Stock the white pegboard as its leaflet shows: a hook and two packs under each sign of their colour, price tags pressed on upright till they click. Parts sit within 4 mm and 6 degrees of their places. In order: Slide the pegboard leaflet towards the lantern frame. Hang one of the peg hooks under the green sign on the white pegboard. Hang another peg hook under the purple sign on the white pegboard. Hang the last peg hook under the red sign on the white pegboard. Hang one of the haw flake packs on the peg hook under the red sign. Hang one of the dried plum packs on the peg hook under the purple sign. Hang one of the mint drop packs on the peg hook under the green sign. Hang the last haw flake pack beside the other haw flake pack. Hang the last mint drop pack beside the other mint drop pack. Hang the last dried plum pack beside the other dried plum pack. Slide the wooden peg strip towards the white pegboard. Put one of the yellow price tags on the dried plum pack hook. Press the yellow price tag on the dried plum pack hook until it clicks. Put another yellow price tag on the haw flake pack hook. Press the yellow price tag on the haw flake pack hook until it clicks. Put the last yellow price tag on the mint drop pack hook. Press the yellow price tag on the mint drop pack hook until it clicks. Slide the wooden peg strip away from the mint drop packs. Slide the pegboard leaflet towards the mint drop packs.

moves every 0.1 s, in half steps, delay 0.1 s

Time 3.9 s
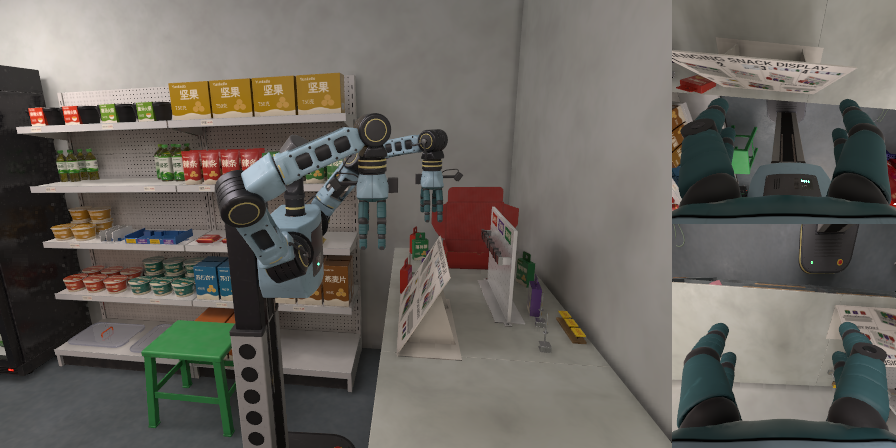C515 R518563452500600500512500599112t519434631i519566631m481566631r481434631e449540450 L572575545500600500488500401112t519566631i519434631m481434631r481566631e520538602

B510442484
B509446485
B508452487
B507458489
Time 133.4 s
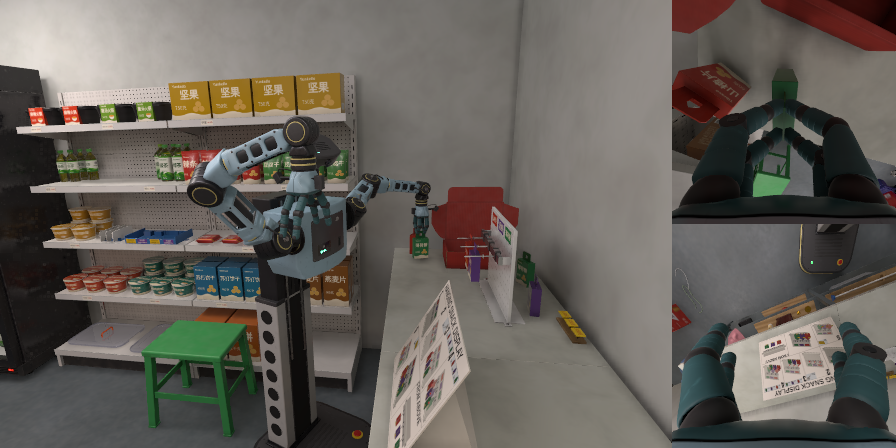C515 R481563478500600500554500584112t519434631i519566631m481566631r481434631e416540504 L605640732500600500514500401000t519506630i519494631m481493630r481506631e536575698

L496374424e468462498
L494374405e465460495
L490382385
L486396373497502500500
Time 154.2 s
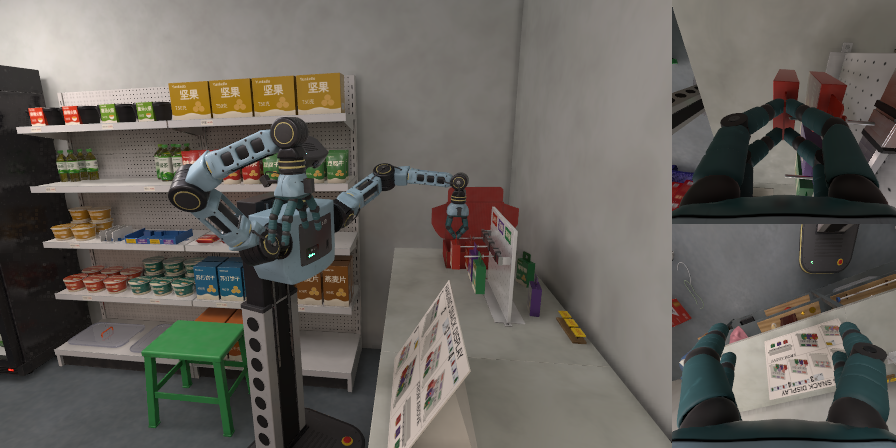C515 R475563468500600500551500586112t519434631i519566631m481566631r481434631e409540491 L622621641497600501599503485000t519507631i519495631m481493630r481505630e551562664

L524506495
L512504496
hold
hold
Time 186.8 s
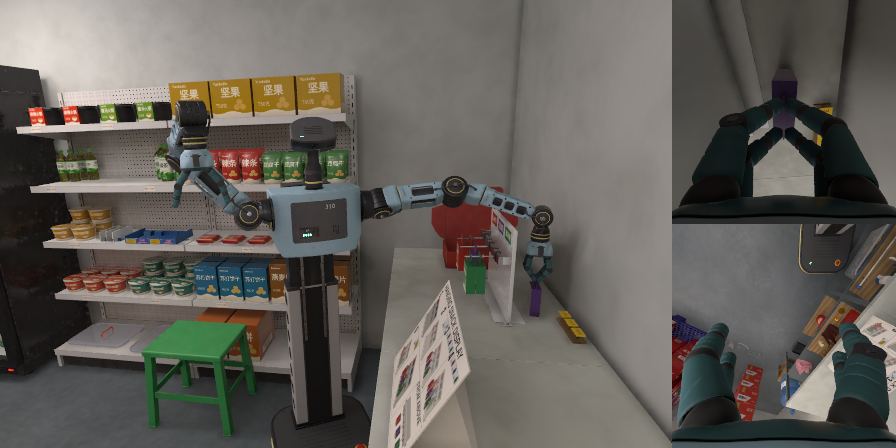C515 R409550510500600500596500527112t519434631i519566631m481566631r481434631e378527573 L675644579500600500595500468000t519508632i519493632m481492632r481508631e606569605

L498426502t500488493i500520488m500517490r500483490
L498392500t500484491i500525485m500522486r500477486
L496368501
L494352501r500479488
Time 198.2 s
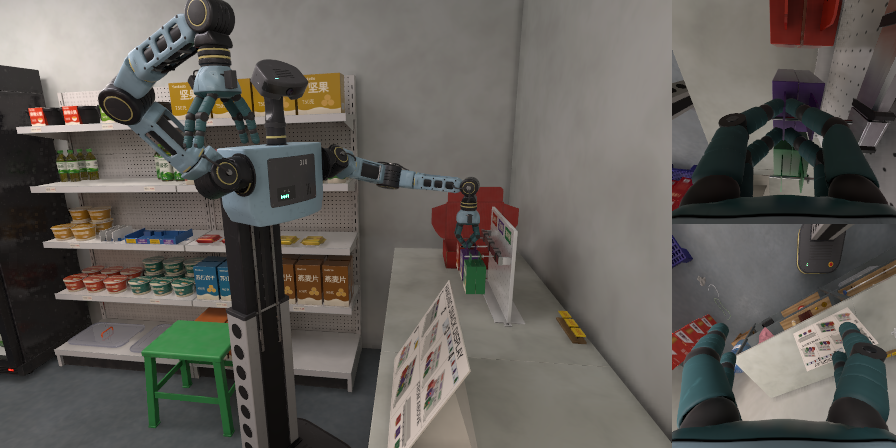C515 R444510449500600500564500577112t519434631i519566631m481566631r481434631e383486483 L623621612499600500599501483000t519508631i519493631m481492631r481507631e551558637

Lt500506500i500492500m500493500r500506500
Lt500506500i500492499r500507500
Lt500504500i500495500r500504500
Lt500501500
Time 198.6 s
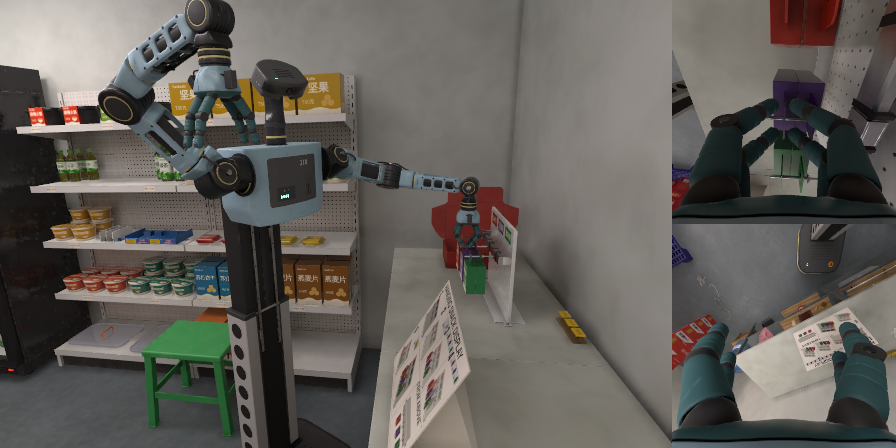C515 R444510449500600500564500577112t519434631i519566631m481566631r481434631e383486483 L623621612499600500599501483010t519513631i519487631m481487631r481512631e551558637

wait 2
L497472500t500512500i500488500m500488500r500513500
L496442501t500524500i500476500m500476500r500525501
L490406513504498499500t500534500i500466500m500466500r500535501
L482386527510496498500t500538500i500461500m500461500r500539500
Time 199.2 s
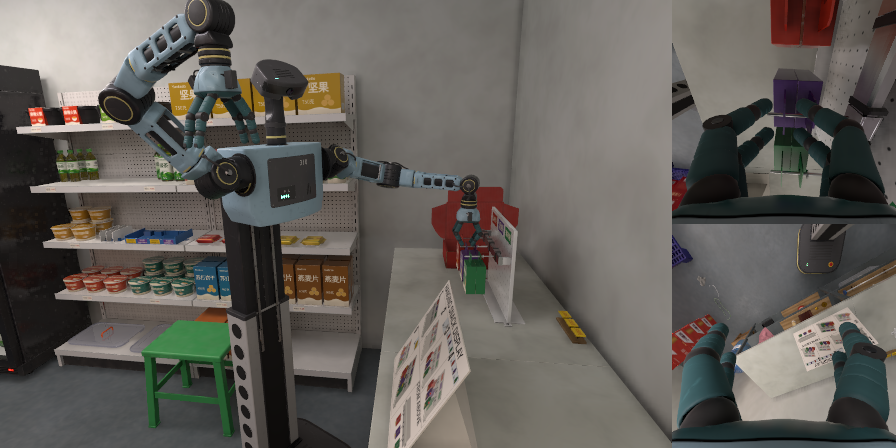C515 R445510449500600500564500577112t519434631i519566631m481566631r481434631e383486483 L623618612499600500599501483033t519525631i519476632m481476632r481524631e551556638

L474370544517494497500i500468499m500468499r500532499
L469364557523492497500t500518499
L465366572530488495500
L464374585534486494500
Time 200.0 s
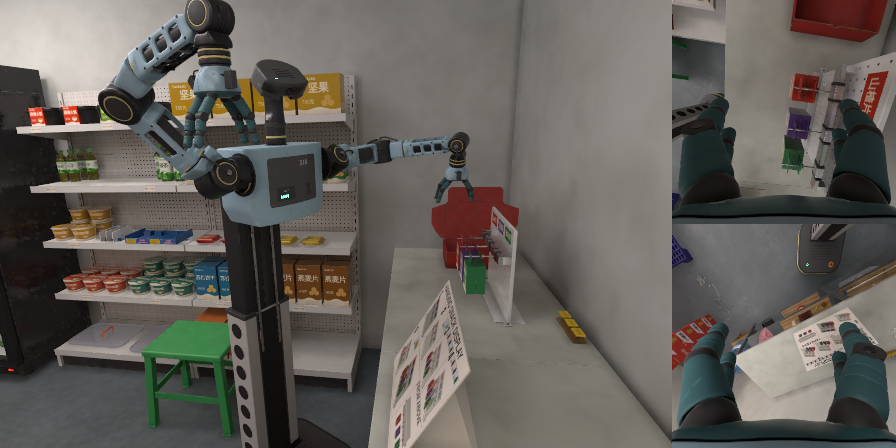C515 R444510449500600500564500577112t519434631i519566631m481566631r481434631e383486483 L615578635504595530600498495112t519566631i519434631m481434631r481566631e544532651

L469452643551476499500
L473468645551476502500
L480488637547478504500
L484500625541480507500
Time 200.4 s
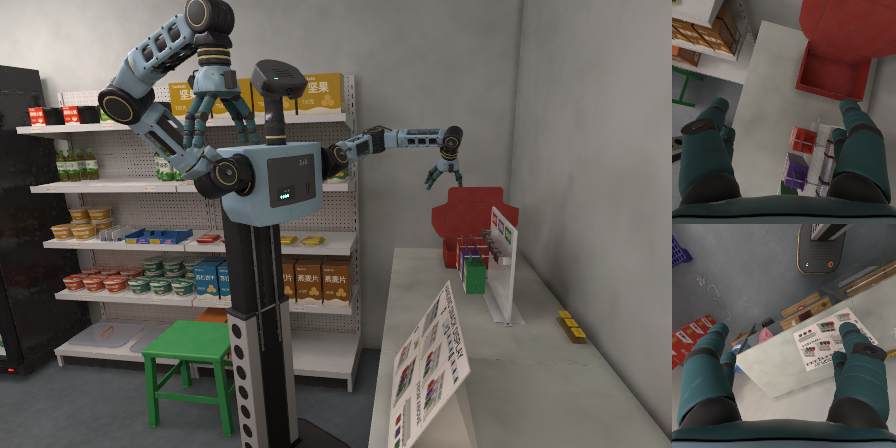C515 R444510449500600500564500577112t519434631i519566631m481566631r481434631e384486483 L611569655501585553600496505112t519566631i519434631m481434631r481566631e538522653

L488508603533484507500
L492512582524488507500
L495510557517492505500
L496506535511496503500
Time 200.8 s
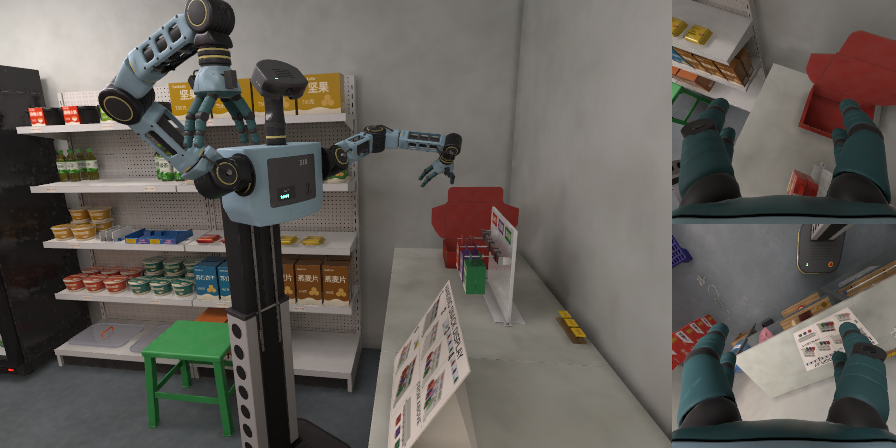C515 R445510449500600500564500577112t519434631i519566631m481566631r481434631e384486483 L609569677490570570599497516112t519566631i519434631m481434631r481566631e539522653

L496504518
hold
hold
hold
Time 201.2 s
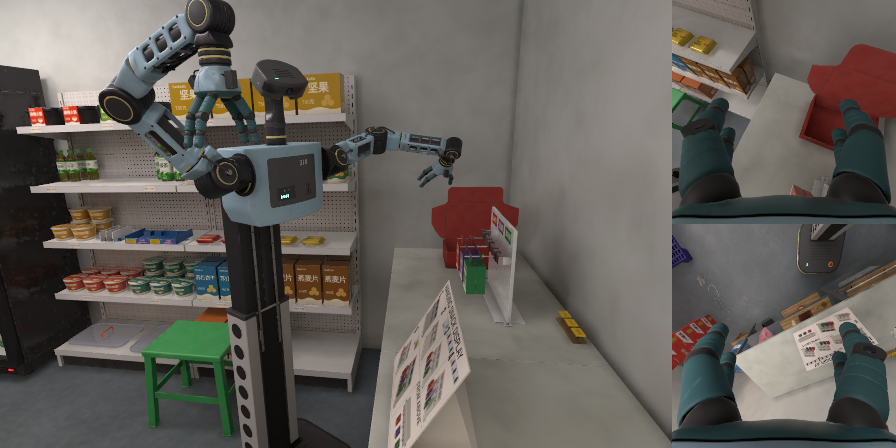C515 R445510449500600500564500577112t519434631i519566631m481566631r481434631e384486483 L609570682488567573598498518112t519566631i519434631m481434631r481566631e540523652

B500500499
B502500493
B506500483
B511500469
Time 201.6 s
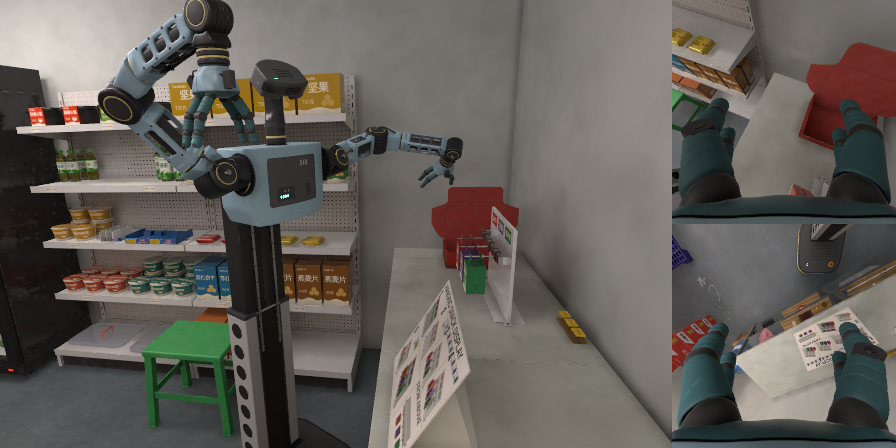C515 R443510449500600500565500576112t519434631i519566631m481566631r481434631e383486483 L610570680489567574599498517112t519566631i519434631m481434631r481566631e541523652

B515500457
B519500445
B523500436
B525499429
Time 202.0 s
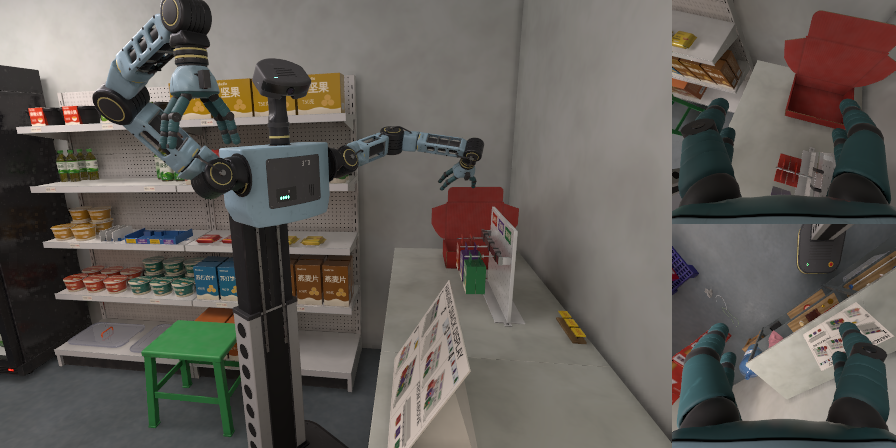C515 R432510446500600500575500567112t519434631i519566631m481566631r481434631e378486487 L629570653499567574600498503112t519566631i519434631m481434631r481566631e554523636

B526499424
B527499420
B528499419
B528499421
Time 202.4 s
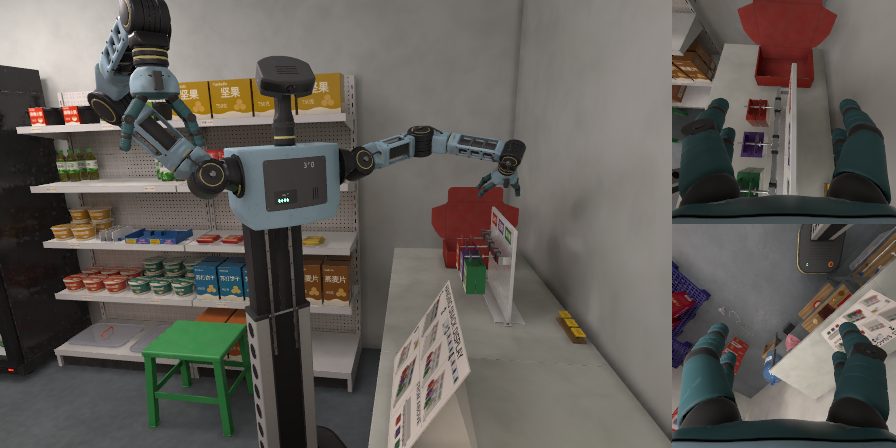C515 R414510443500600500587500549112t519434631i519566631m481566631r481434631e370486495 L651570602515567573598498481112t519566631i519434631m481434631r481566631e574523604

B526499426
B524499432
B521500440
B517500450
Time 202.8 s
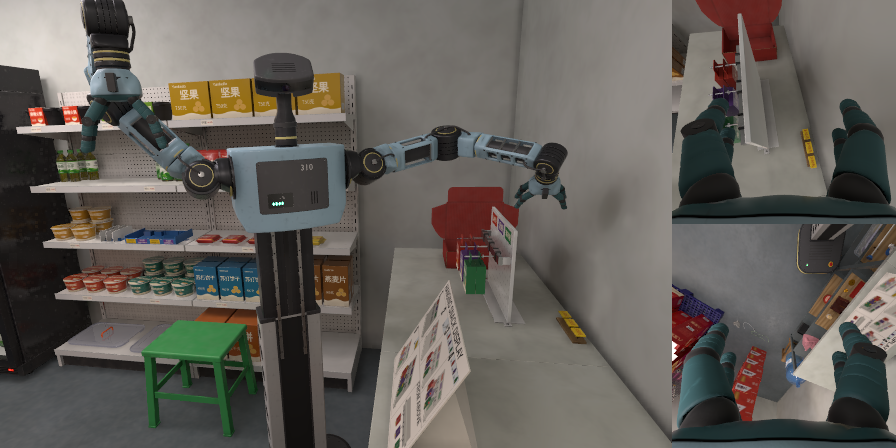C515 R397510445500600500596500529112t519434631i519566631m481566631r481434631e364486506 L661570551530567568592498461112t519566631i519434631m481434631r481566631e586523568

B513500462
B509500475
B504500488
hold
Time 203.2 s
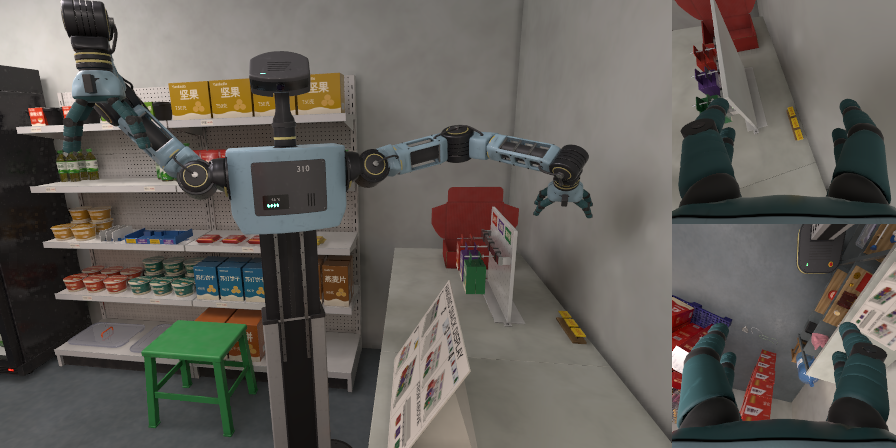C515 R389510447500600500598500520112t519434631i519566631m481566631r481434631e362487512 L662570527537567565588498453112t519566631i519434631m481434631r481566631e590523547

hold
hold
hold
hold
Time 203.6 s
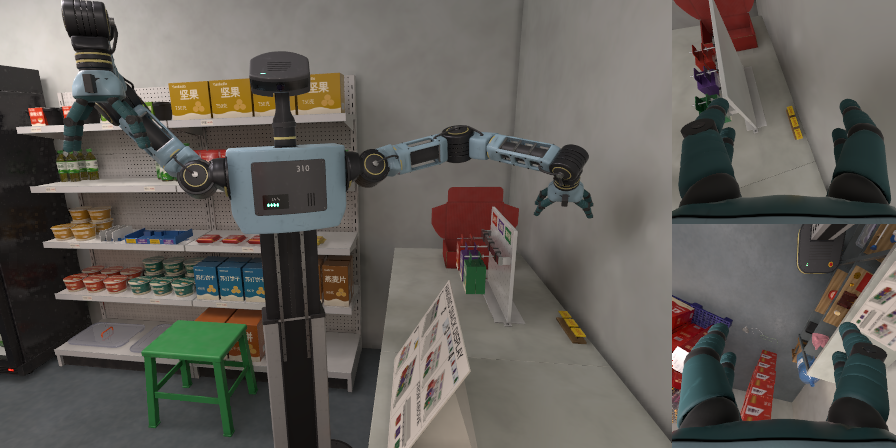C515 R388510448500600500598500520112t519434631i519566631m481566631r481434631e362486512 L662570527537567565588498452112t519566631i519434631m481434631r481566631e590523546

hold
hold
hold
hold
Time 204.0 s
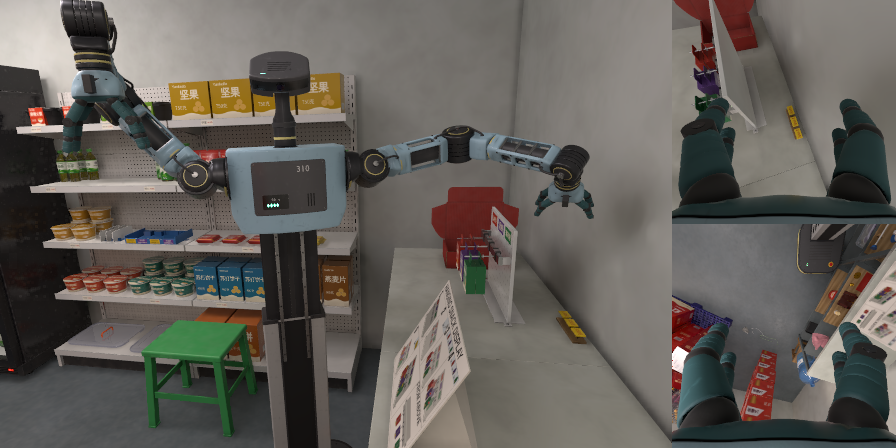C515 R388510447500600500598500520112t519434631i519566631m481566631r481434631e362486512 L662570526537567565588498452112t519566631i519434631m481434631r481566631e590523546

hold
R498506502e500506500 L498504502e500508500
R496516502e500516500 L498514502e500516500
R496526502e500526500 L498526502e500526500
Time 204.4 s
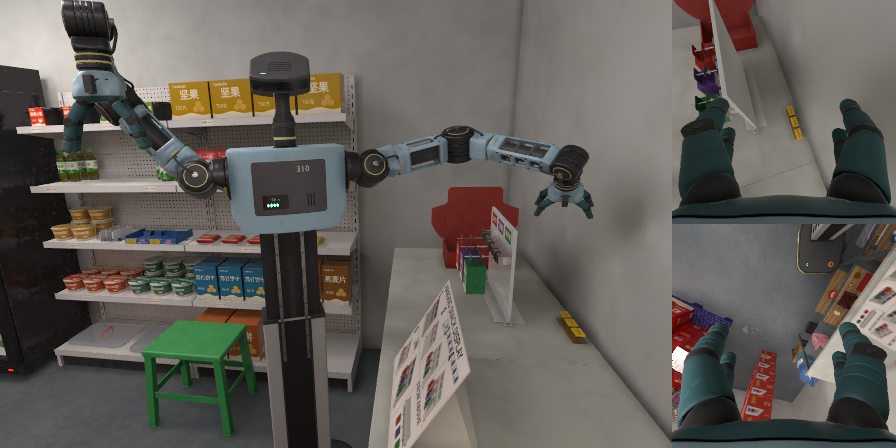C515 R388510447500600500598500520112t519434631i519566631m481566631r481434631e362486512 L662571527537567565588498452112t519566631i519434631m481434631r481566631e590523546

R496536502e500538500 L498534502e500536500
R498546502e500546500 L496544502e500546500
R498556502e498554500 L496554502e500552500
R498564504e496558502 L496562502e500556500
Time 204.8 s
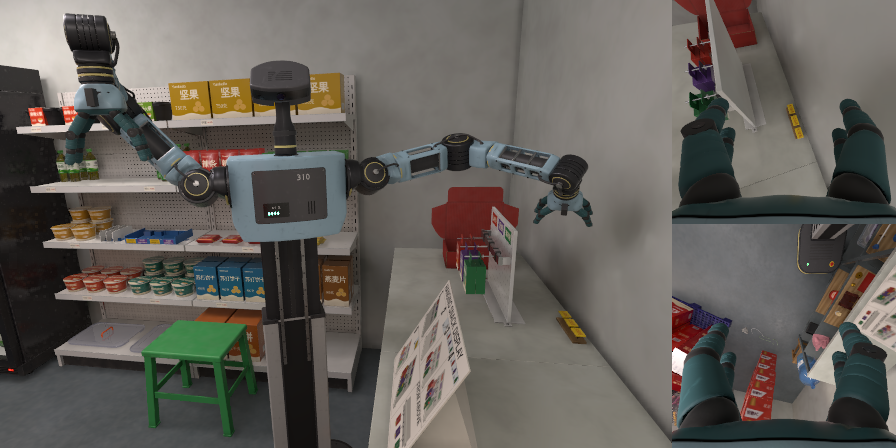C515 R388517447500600500598500520112t519434631i519566631m481566631r481434631e362492512 L662577527537567565588498452112t519566631i519434631m481434631r481566631e590529546

R496564504e496558502 L498562502e500556500
R496560504e498556502 L498558502e500556500
R496554502e500554500 L498552502e500554500
R498552502e500552500 L498550502e500554500
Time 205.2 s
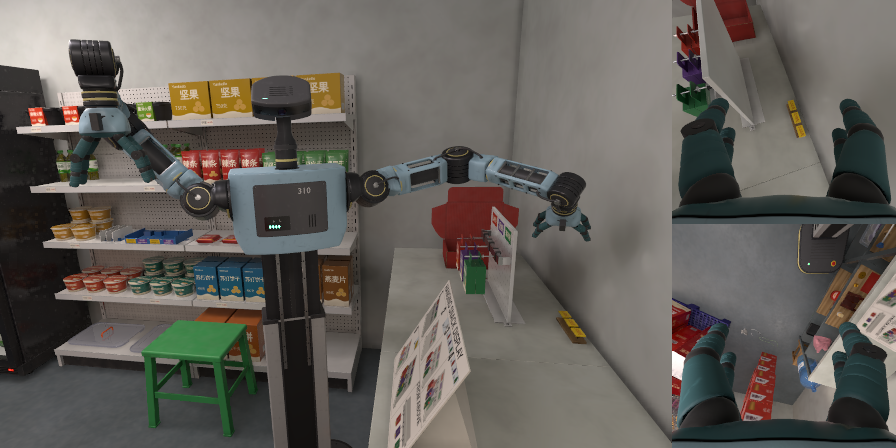C515 R388527447500600500598500520112t519434631i519566631m481566631r481434631e361502512 L662588526537567565588498452112t519566631i519434631m481434631r481566631e590538546

R498550502e500550498 L498548502e500552500
R498552502e500550500 L498550502e500550500
R496552504e500552500 L498548504e500550500
R496554504e500554500 L498550502e500552500
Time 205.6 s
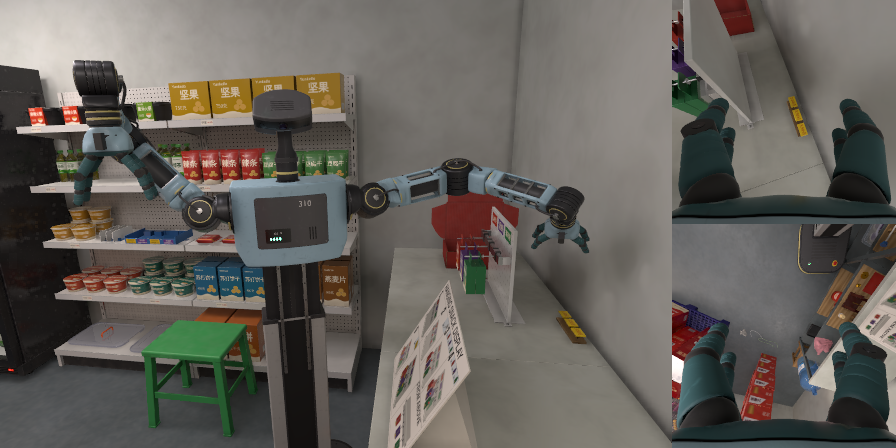C515 R388536447500600500598500520112t519434631i519566631m481566631r481434631e361510512 L662597526537567565588498452112t519566631i519434631m481434631r481566631e590547546

R496552504e500554500 L496550502e500554500
R498550502e502552500 L496550502e500554500
R498552502e500552500 L498552502e500554500
R498552502e500552500 L498550502e500552500
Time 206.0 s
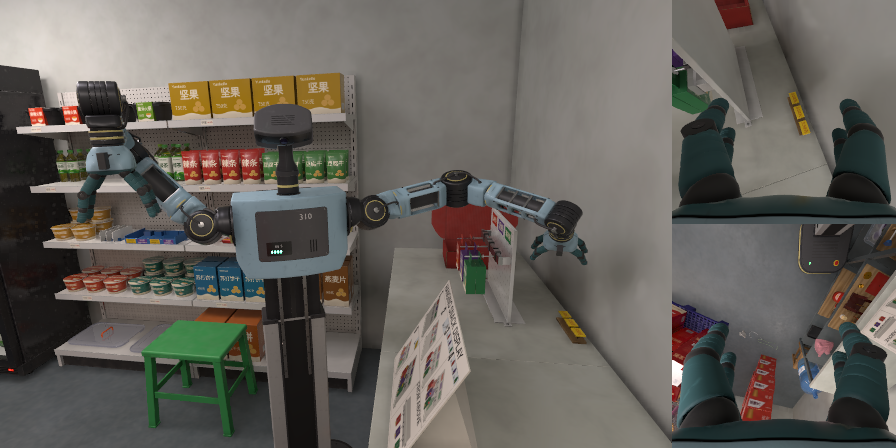C515 R388545447500600500598500520112t519434631i519566631m481566631r481434631e361520512 L662605526537567565588498452112t519566631i519434631m481434631r481566631e590556546

R498550502e500552500 L498548502e500552500
R496552502e500552500 L498550502e500552500
R496550504e500552500 L498548502e500550500
R496552504e500552500 L498550502e500552500
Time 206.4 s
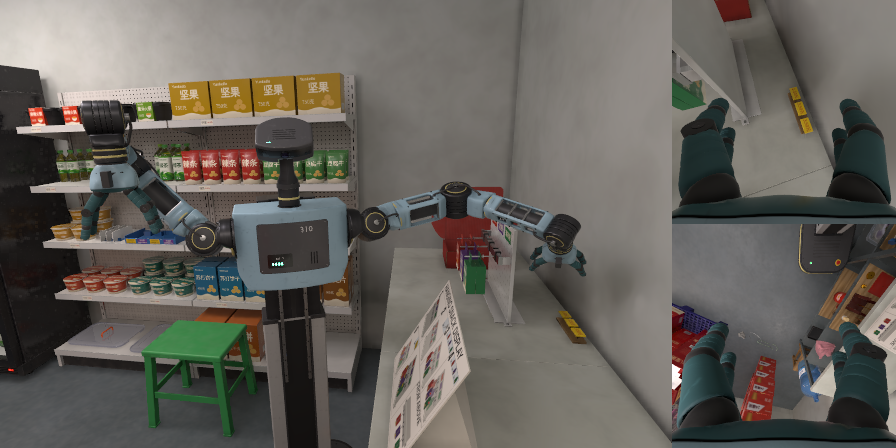C515 R388553447500600500598500520112t519434631i519566631m481566631r481434631e361528512 L662613526537567565588498452112t519566631i519434631m481434631r481566631e590565546

R498552502e500552500 L498550502e500552500
R498554502e500552500 L498552504e500552500
R498552502e500552500 L498550502e500552500
R498552502e500552500 L498550502e500552500
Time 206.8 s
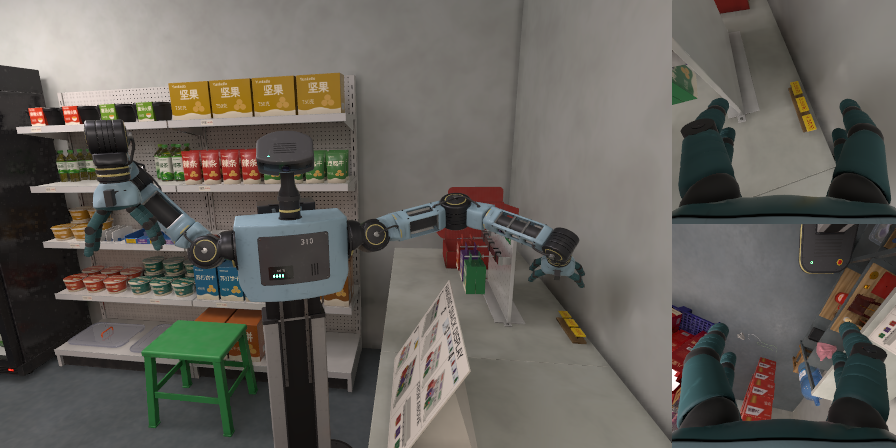C515 R388563447500600500598500520112t519434631i519566631m481566631r481434631e361537512 L662623527537567565588498452112t519566631i519434631m481434631r481566631e590574546

R498550502e500552500 L498548502e500552500
R498550502e502552500 L498548502e500552500
R496552504e500554500 L498550502e500552500
R496552504e500554500 L498550502e500552500
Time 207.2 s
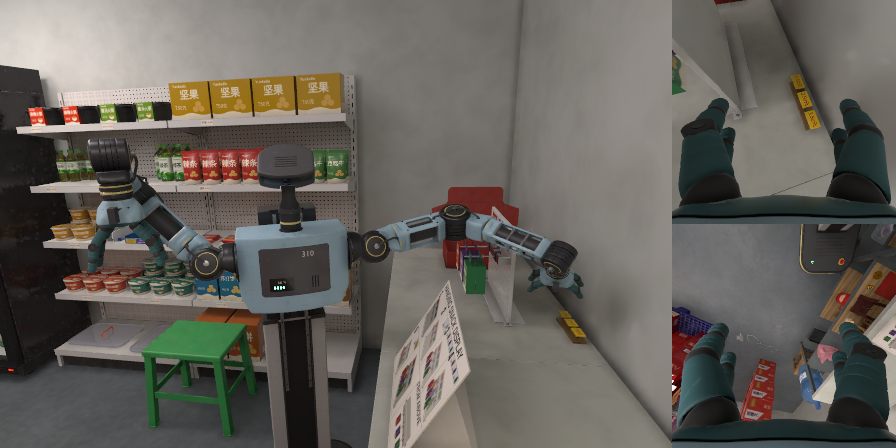C515 R388572447500600500598500520112t519434631i519566631m481566631r481434631e361546512 L662632527537567565588498452112t519566631i519434631m481434631r481566631e590582546

R496548502e502552500 L498546502e500552502
R498540502e506546499 L498538502e500550502
R498528502e506536499 L498528502e500538502
R498518502 L498516502
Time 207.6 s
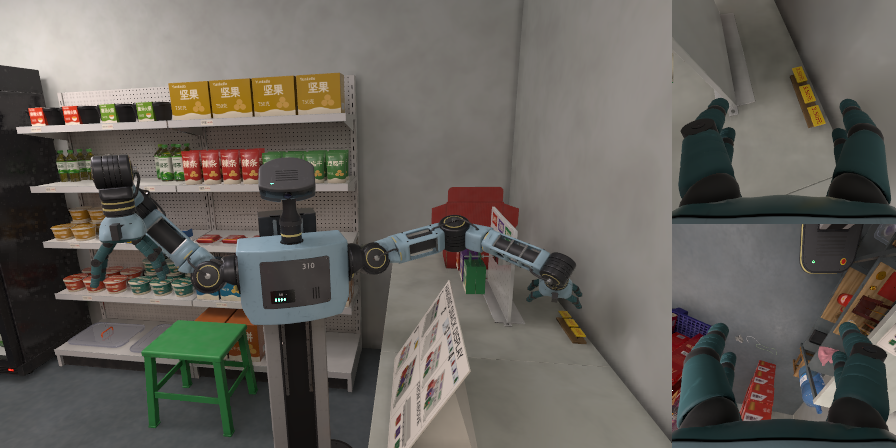C515 R388579447500600500598500520112t519434631i519566631m481566631r481434631e362555512 L662640527537567565588498452112t519566631i519434631m481434631r481566631e590591546

R498508502
hold
hold
L513510513506496499500
L530522525513492495500
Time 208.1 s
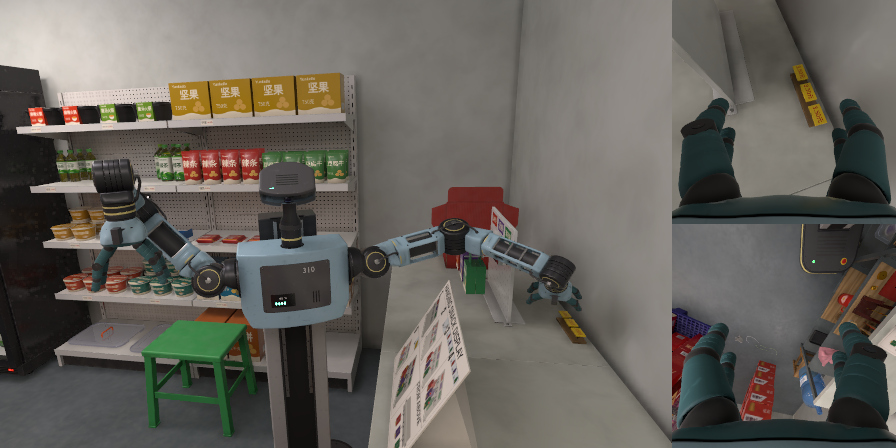C515 R388581447500600500598500520112t519434631i519566631m481566631r481434631e362557512 L662641527537567565588498452112t519566631i519434631m481434631r481566631e590594546

L546536541519490494500
L551546549519490494500
L549546553515494495500
L541542548
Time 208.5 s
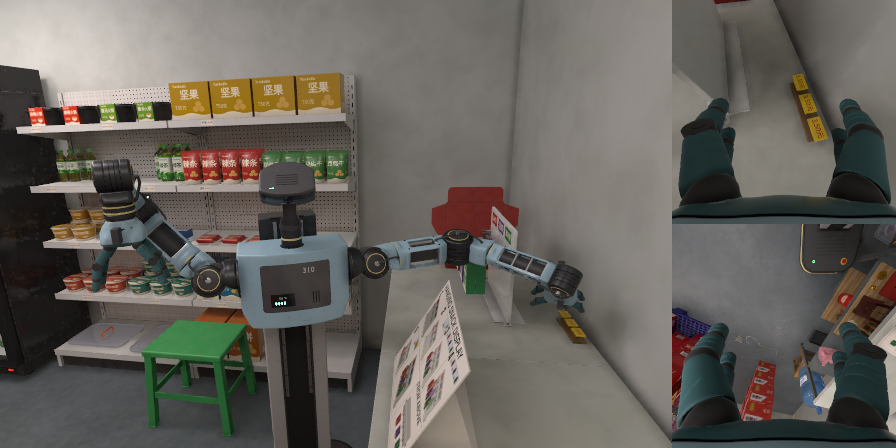C515 R388581447500600500598500520112t519434631i519566631m481566631r481434631e362557512 L669646532535560572590499457112t519566631i519434631m481434631r481566631e592603542

L530530537504500498500
L520520524
L509510513
hold
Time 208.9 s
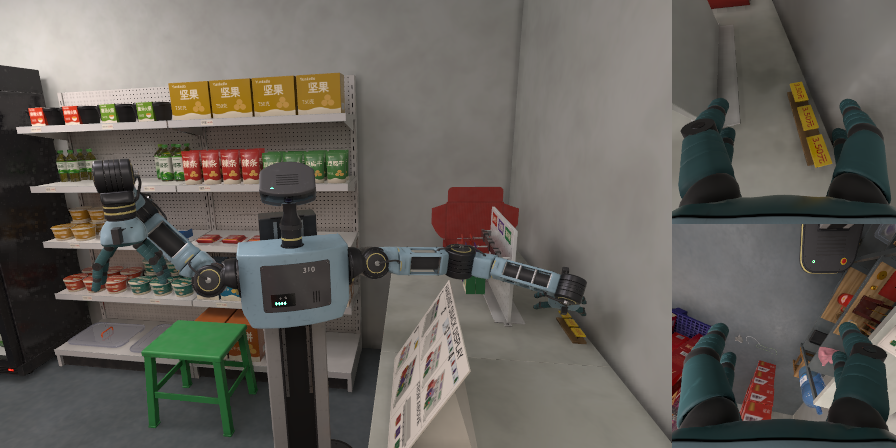C515 R388581447500600500598500520112t519434631i519566631m481566631r481434631e362557512 L675652539534558574591501458112t519566631i519434631m481434631r481566631e592613539

hold
hold
L498498502
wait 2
L507514511
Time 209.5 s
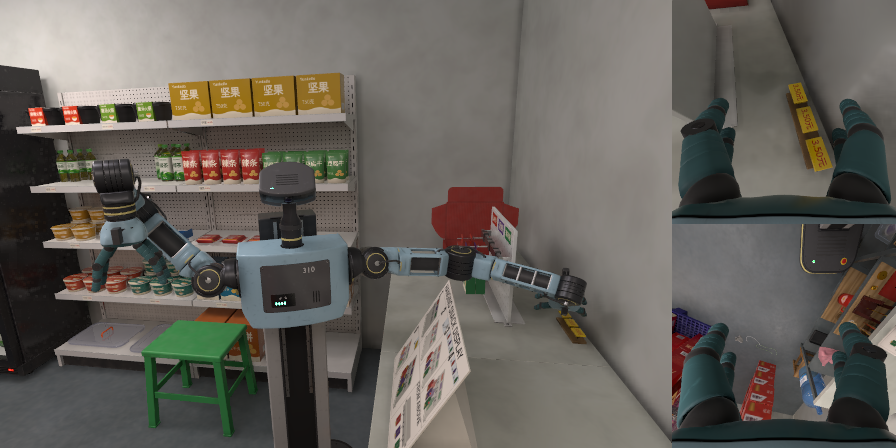C515 R388581447500600500598500520112t519434631i519566631m481566631r481434631e362557512 L676653539534557574591500458112t519566631i519434631m481434631r481566631e592613539

L514530519
L520544524
L522548524
L520548524
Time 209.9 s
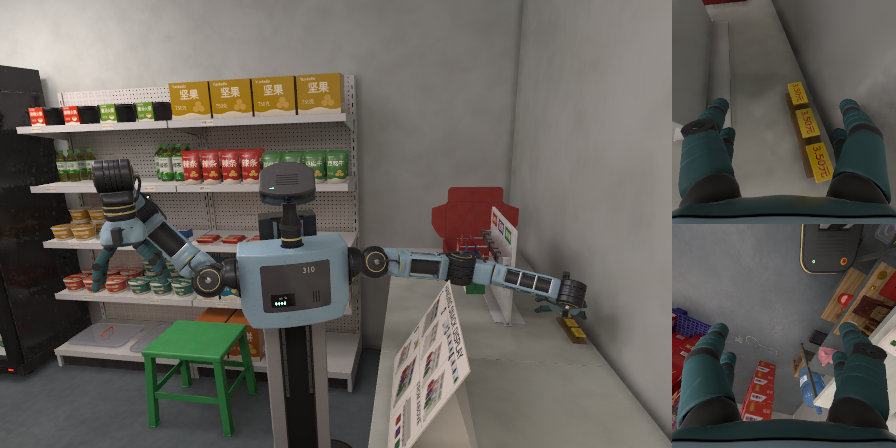C515 R388581447500600500598500520112t519434631i519566631m481566631r481434631e362557512 L678658542534558574591500458112t519566631i519434631m481434631r481566631e592617537

L514550525e497520474
L510550525e496514478
L506548525e496512481
L504538520
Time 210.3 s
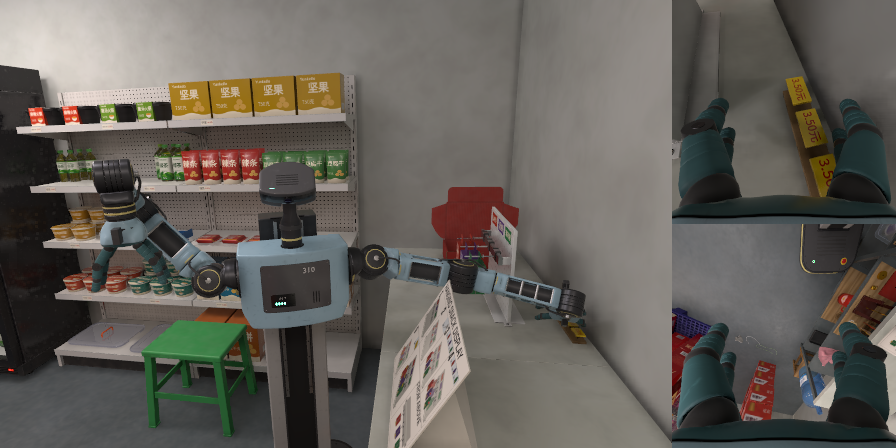C515 R388581447500600500598500520112t519434631i519566631m481566631r481434631e362557512 L681666546534557575591501458112t519566631i519434631m481434631r481566631e591621532

L502526516
hold
hold
hold
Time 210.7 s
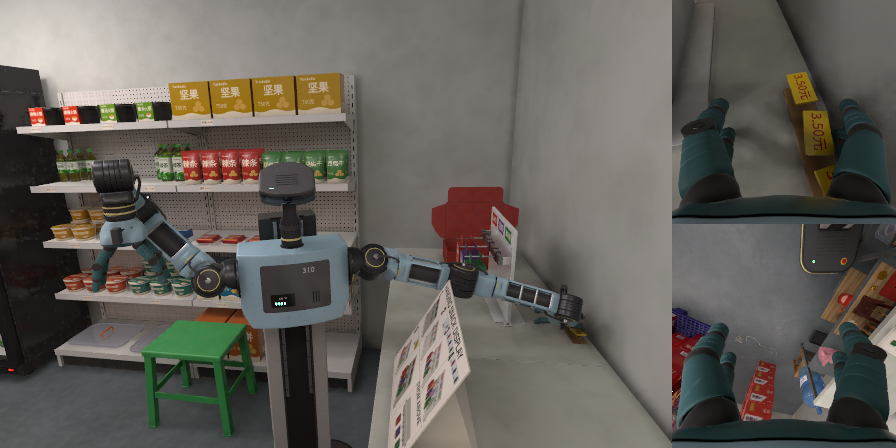C515 R388581447500600500598500520112t519434631i519566631m481566631r481434631e362557512 L682671549535557574591500458112t519566631i519434631m481434631r481567631e591623529

hold
hold
Lr500499501
hold
Lr500498501
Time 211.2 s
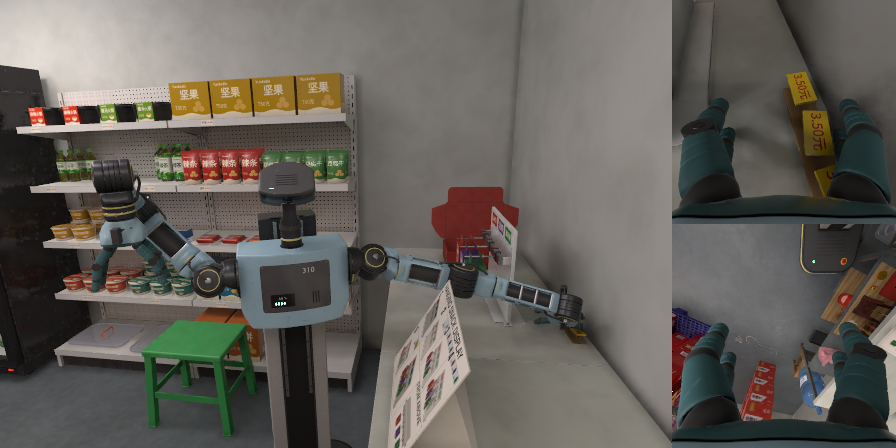C515 R388581447500600500598500520112t519434631i519566631m481566631r481434631e362557512 L682671549535558574591499458112t519566631i519434631m481434631r481567631e591623529

hold
hold
Lt500488500i500512500m500512500r500487500
hold
Lt500489500i500511500m500511500r500489500
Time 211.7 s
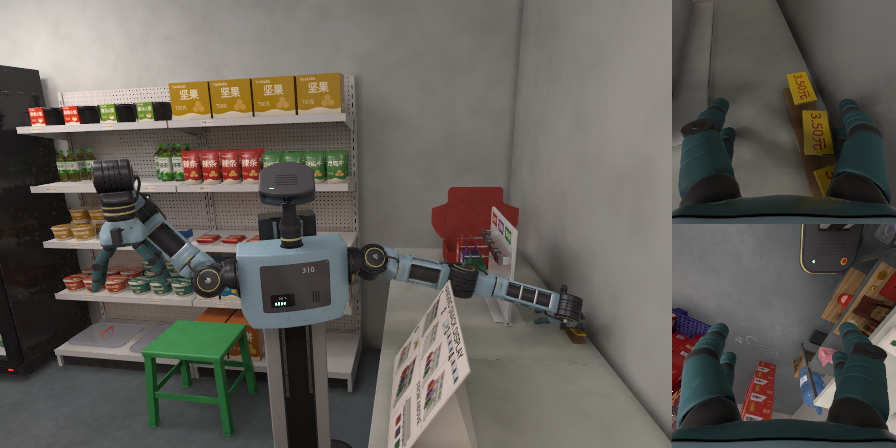C515 R388581447500600500598500520112t519434631i519566631m481566631r481434631e362557512 L682671549535558574591499458112t519564632i519436631m481436631r481565631e591623529

Lt500490499i500510499m500510499r500496500
Lt500489500i500511500m500511500r500503500
Lt500489500i500511500m500511500
Lt500488500i500511500m500512500
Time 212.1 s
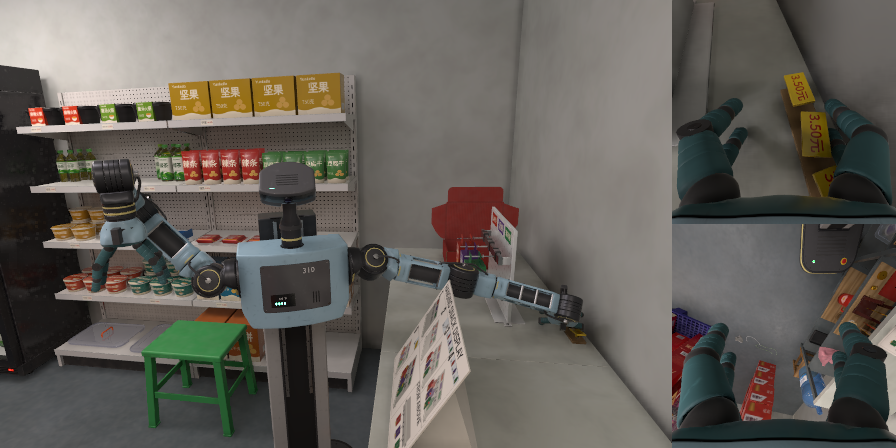C515 R388581447500600500598500520112t519434631i519566631m481566631r481434631e362557512 L682671549535558574591499458081t519548631i519451631m481450631r481557631e591623529

Lt500489500i500511500m500511500
Lt500488500i500511500m500511500
Lt500488500i500511500m500512500
Lt500490500i500512500m500512500
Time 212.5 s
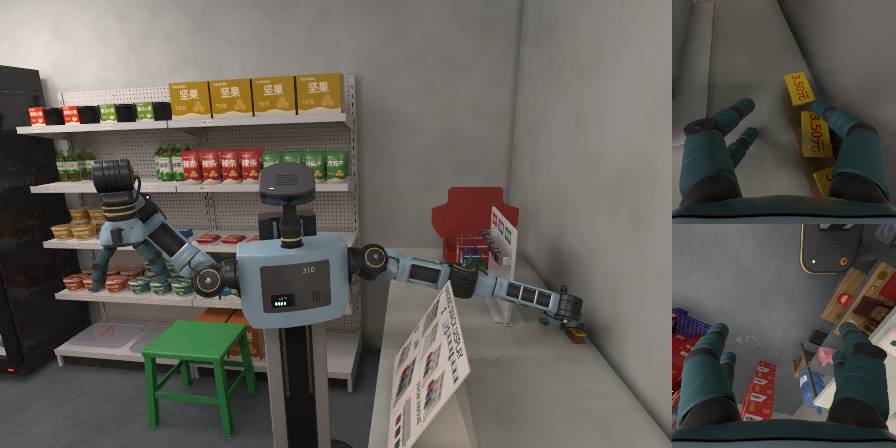C515 R388581447500600500598500520112t519434631i519566631m481566631r481434631e362557512 L682671549535558574591500458055t519534631i519463631m481463631r481560631e591623529

Lt500495500i500505500m500505500
Lt500497500i500506500m500506500
Lt500497499i500504499m500504499r500494501
Lt500492498i500512497m500512497r500485503
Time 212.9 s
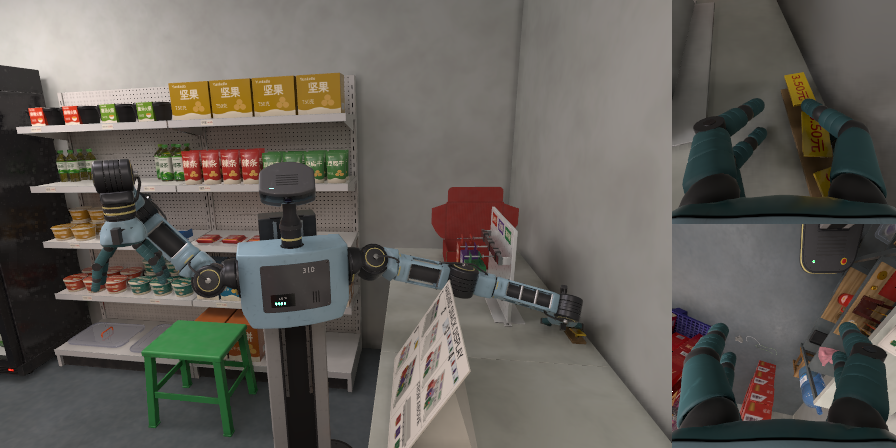C515 R388581447500600500598500520112t519434631i519566631m481566631r481434631e362557512 L682671549535558574591500458037t519525631i519472632m481472631r481561631e591623529

Lt500487496i500519494m500519494r500475503
Lt500486495i500521492m500521492r500472501
Li500515494m500515494
Lt500491498i500512496m500512496r500482497
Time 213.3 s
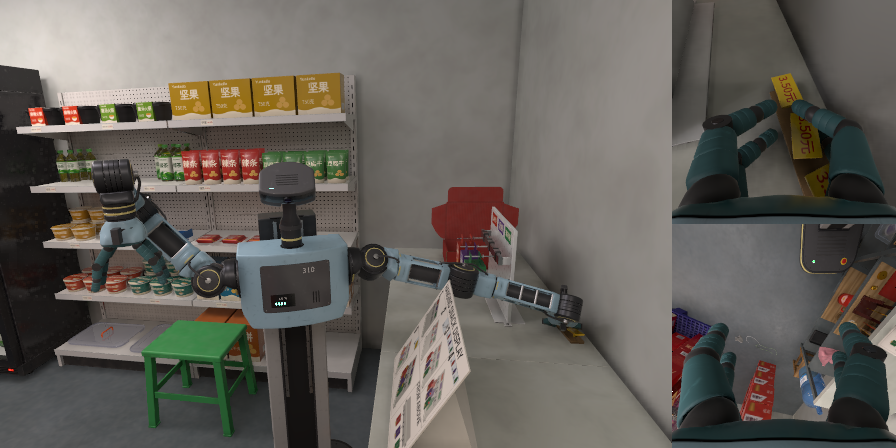C515 R388581447500600500598500520112t519434631i519566631m481566631r481434631e362557512 L682671549535558574591500458008t519513628i519489627m481489627r481542633e591623529

Lt500514505i500482507m500483506r500483497
Li500481507m500480506r500481497
Lm500478505r500481497
Lm500484502r500487497
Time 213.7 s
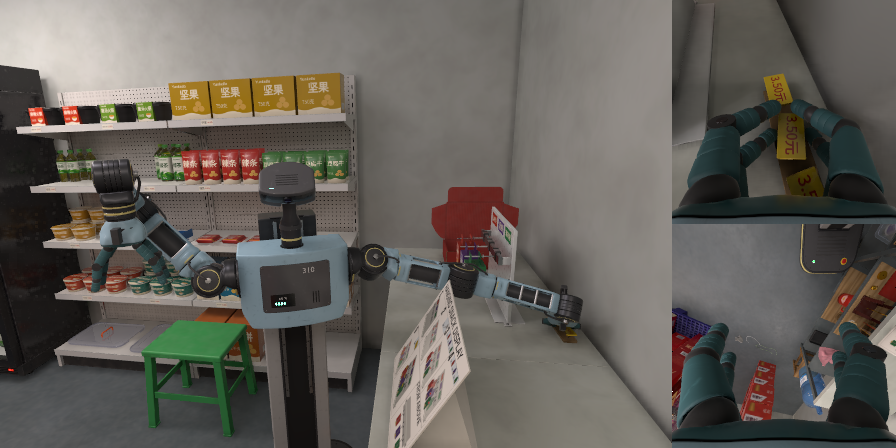C515 R388581447500600500598500520112t519434631i519566631m481566631r481434631e362557512 L682671549534557574591500458018t519518630i519485629m481482630r481528632e591623529

Lm500490501
L498500502m500496500r500495498
Li500499500m500501500r500498499
Lm500503500r500501500
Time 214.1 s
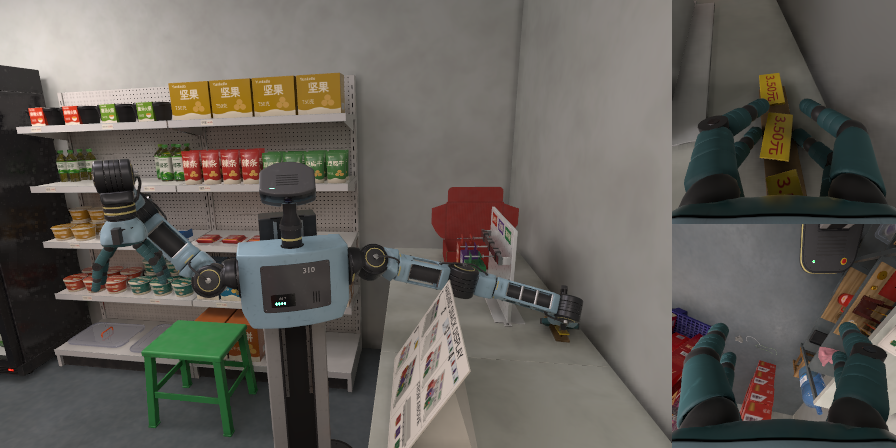C515 R388581447500600500598500520112t519434631i519566631m481566631r481434631e362557512 L682671549534557574591500458031t519524631i519477631m481466632r481517629e591623529

Lm500506499r500502501
Lm500507499r500503501
L500500500m500508499r500503501
Lm500509499r500504501
Lm500509499r500504501
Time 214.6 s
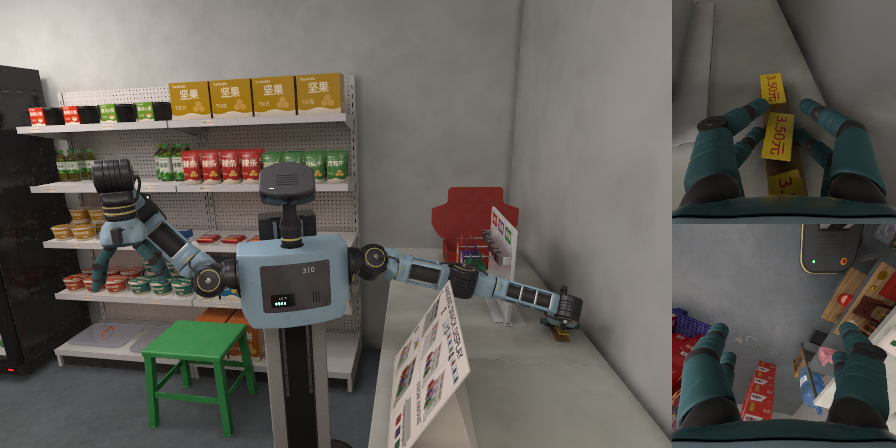C515 R388581447500600500598500520112t519434631i519566631m481566631r481434631e362557512 L682671549534557574591500458031t519524631i519476631m481470632r481520630e591623528

L500500502500500498500m500509498
Lm500508498r500502501
Lm500508498r500501501
hold
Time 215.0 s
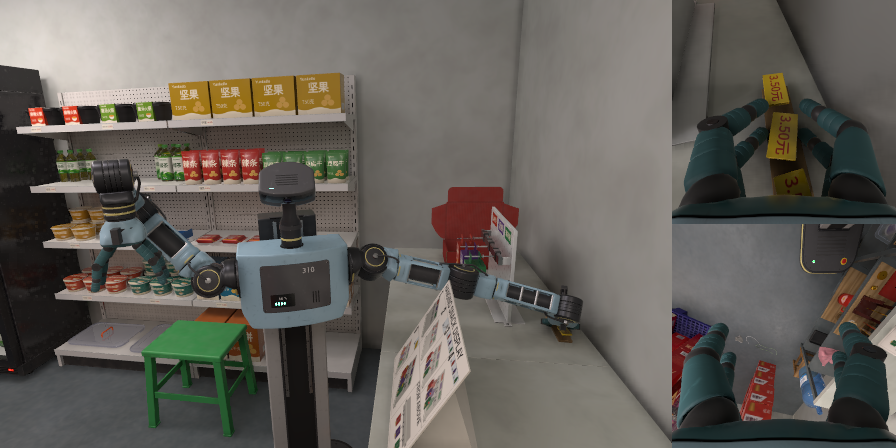C515 R388581447500600500598500520112t519434631i519566631m481566631r481434631e362557512 L682671548534557574591500458031t519524631i519476631m481474631r481524631e591624528

hold
hold
L496500496m500506499r500498500
L493500489r500497499
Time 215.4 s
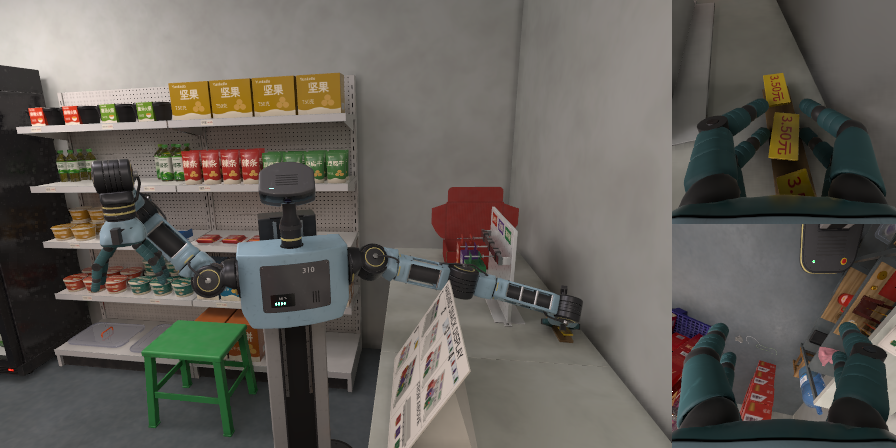C515 R388581447500600500598500520112t519434631i519566631m481566631r481434631e362557512 L682671549535557574591500458031t519524631i519476631m481476631r481526632e591624528

L490500483
L486500477r500496499
L481500468m500504499r500495499
L476500461
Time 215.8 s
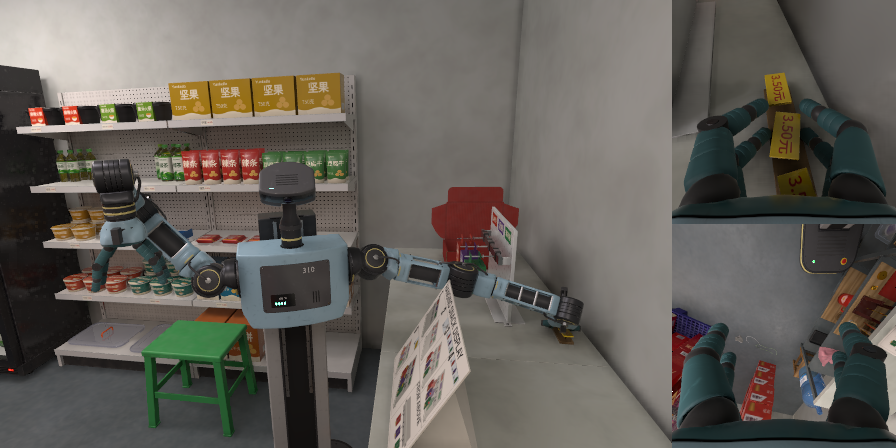C515 R388581447500600500598500520112t519434631i519566631m481566631r481434631e362557512 L680671545535557575591500458031t519524631i519476631m481477631r481527632e591623530

L472500457r500494499
L472500455
L473500453m500503500r500493499
L473500453r500493498e500494496
